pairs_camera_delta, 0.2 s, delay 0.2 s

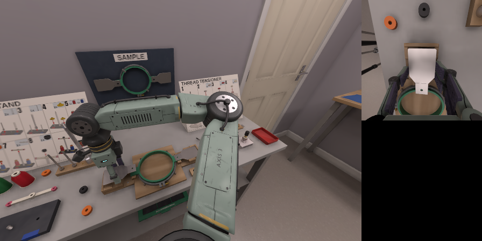R -243 195 465, 0 81 59, -37 -55 75, 59. Base. Camera 480, 0 -81 -59

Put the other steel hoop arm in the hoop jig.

position x=+0 y=+2 z=+1 rotation rx=-0.4 ry=-0.1 rz=+0.2 grip=-10 | base forward=+0 left=+0 turn_left=+0.0
